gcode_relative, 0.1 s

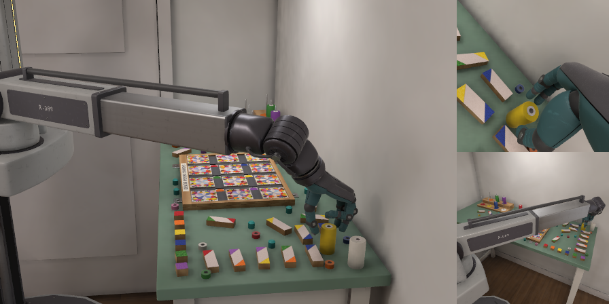R 856 -201 60, 0 0 -100, 87 50 0, 42, tips 15 19 122, 24 76 123, 6 76 123, -9 32 78, -18 32 70. Base. Camera 814 -1173 557, -16 93 -34, 99 17 0

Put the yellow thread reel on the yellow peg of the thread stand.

G91 G1 X-0.1 Y0.1 Z-2.3 A0.0 B0.0 C0.0 S42.0
